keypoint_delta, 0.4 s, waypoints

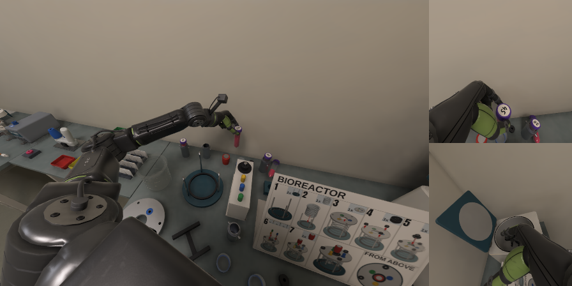R 491 120 19, 24 49 84, 93 15 -35, 96, tips 15 -12 123, 21 106 124, 4 106 125, -13 107 122, -28 104 102. L 97 382 487, 71 70 -10, -13 0 -99, 18, tips 15 -23 124, 15 -66 125, 7 -45 62, -10 -42 56, -22 -41 51. Base. Head 30 44. Camera 1433, 0 69 72, 100 0 0

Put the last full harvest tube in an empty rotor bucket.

R499500500501500500501499500 L394514514507500571489500541t501488497i501512497m500500500r499500499l501501501 B500500500
